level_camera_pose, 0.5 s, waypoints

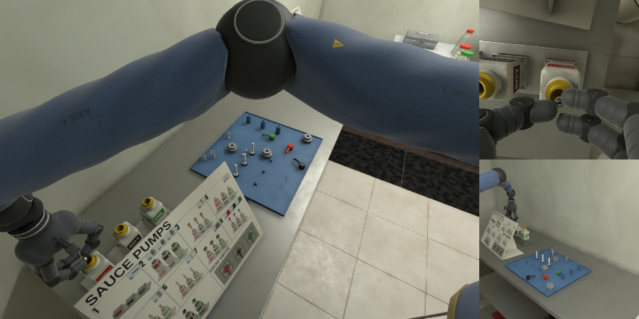R -384 583 199, 0 100 1, -47 1 -88, 0, tips 0 -13 159, 15 11 160, -15 8 160. Base. Camera 729, 0 74 67, 100 -1 0
R404646300500600501453501412000t500500500i500500500m500500500 B500500500

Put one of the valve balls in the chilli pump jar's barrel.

R404645300500600501453501412013t500493500i500507500m500509500
